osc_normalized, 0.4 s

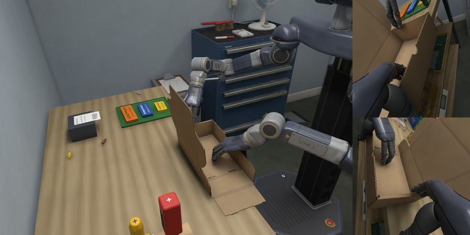R 546 -148 878, 10 4 -99, 61 78 9, 96, tips 15 -12 123, 21 105 125, 5 110 125, -12 107 121, -28 105 102. L 493 82 814, 4 -2 -100, -68 73 -4, 96, tips 15 17 120, 21 -106 124, 4 -107 125, -13 -107 122, -28 -104 102. Base. Camera 895 700 1480, -25 -80 -54, -94 33 -6

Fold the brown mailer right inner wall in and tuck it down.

[-0.007, 0.001, -0.114, -0.003, 0.001, 0.007, -0.89, 0.000, 0.000, 0.000, 0.000, 0.000, 0.000, -0.009, -0.017, 0.001, 0.000, 0.000, 0.000, 0.000, 0.000, 0.000, -0.007, -0.002, 0.004, 0.000, 0.000, 0.000, -1.00, 0.002, -0.017, 0.012, 0.000, 0.000, 0.000, 0.000, 0.000, 0.000, 0.000, 0.000, 0.000, 0.000, 0.000, 0.000, 0.000, 0.000, 0.000]
